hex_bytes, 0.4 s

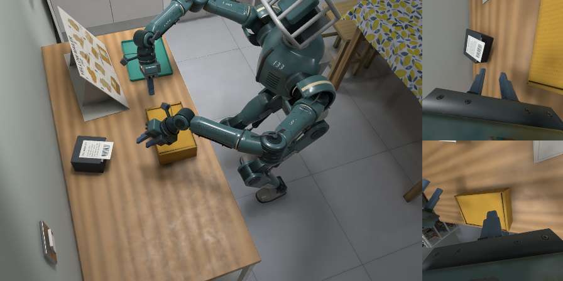R -163 1151 981, 10 90 -42, -33 43 84, 0. L -171 1170 757, -69 72 0, 72 69 4, 32. Base. Camera 2120, 5 83 55, 100 -6 0

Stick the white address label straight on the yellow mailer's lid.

7BB81B7B77DE7F686EFF48206EF9A0A188648C8B68800800800
